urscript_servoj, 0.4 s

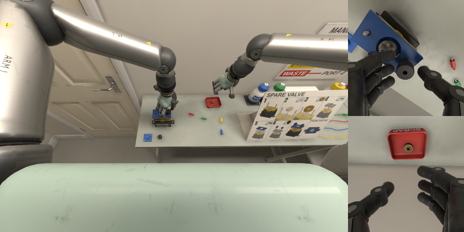R joints 107 49 -118 107 -62 -12 51, 597 -276 169, 36 -3 -93, -9 99 -6, 35, tips 0 -27 145, 23 25 146, 0 26 147, -23 25 146. L joints 108 12 -118 106 -62 10 -48, 464 30 140, -1 0 -100, 63 -78 -1, 35, tips 0 27 145, 23 -24 147, 0 -26 147, -23 -24 146. Torso joints 869. Base. Head 0 60. Camera 123 -2 679, 50 0 -87, 0 -100 0
servoj([1.8712, 0.8478, -2.0581, 1.8731, -1.0867, -0.2146, 0.8820]) # right
rq_move(183) # right
set_thumb([0.000, -0.027, 0.145]) # right
set_index([0.023, 0.025, 0.146]) # right
set_middle([0.000, 0.026, 0.147]) # right
set_ring([-0.023, 0.025, 0.146]) # right
servoj([1.8824, 0.2066, -2.0646, 1.8570, -1.0830, 0.1783, -0.8452]) # left
rq_move(185) # left
set_thumb([0.000, 0.027, 0.145]) # left
set_index([0.023, -0.024, 0.147]) # left
set_middle([0.000, -0.026, 0.147]) # left
set_ring([-0.023, -0.024, 0.146]) # left
set_torso([0.869])
set_base([0.000, 0.000, 0.0000])
set_head([-0.0001, 1.0486])

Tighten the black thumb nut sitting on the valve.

servoj([1.8703, 0.8481, -2.0585, 1.8729, -1.0856, -0.2153, 0.8814]) # right
servoj([1.8010, 0.2415, -1.9634, 1.8463, -1.1917, 0.1240, 0.0046]) # left
rq_move(186) # left
set_index([0.023, -0.025, 0.147]) # left
set_middle([0.000, -0.025, 0.147]) # left
set_ring([-0.023, -0.025, 0.146]) # left
set_base([0.000, 0.000, 0.0001])
set_head([-0.0021, 1.0459])
